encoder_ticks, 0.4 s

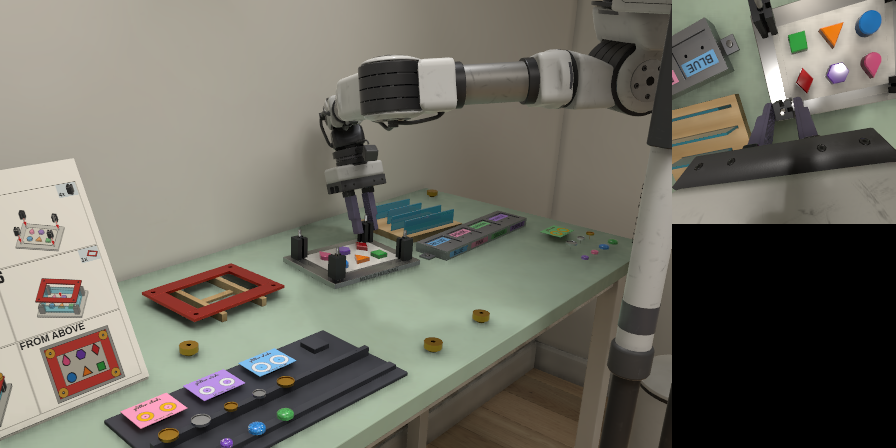R joints -55 88 105 97 83 93 -32, 672 79 44, -36 6 -93, 17 99 0, 27. Torso joints 690. Base. Camera -189 1127 499, 63 -71 -32, -74 -67 3
1421,3048,3247,3153,2990,3106,1685,27,690,0,0,2048

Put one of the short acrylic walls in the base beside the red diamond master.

1419,3062,3233,3161,2975,3118,1681,27,690,0,0,2048
